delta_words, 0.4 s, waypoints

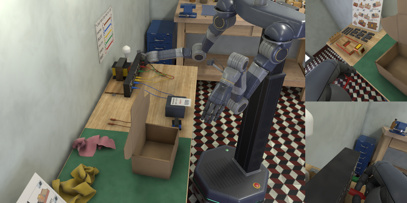R -72 1058 2005, -37 88 31, 16 -27 95, 0, tips 16 35 105, 18 56 108, 7 44 64, -10 41 57, -21 41 52. L 235 783 1043, -19 98 11, 50 0 86, 96, tips 15 12 123, 21 -106 124, 4 -106 125, -13 -107 122, -28 -104 102. Base. Camera 1089, -1 57 82, 100 1 0

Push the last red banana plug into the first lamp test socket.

R away 1 ccw 1t500499500i500499500m500500500r500501499l500500500 L left 1 B500500501
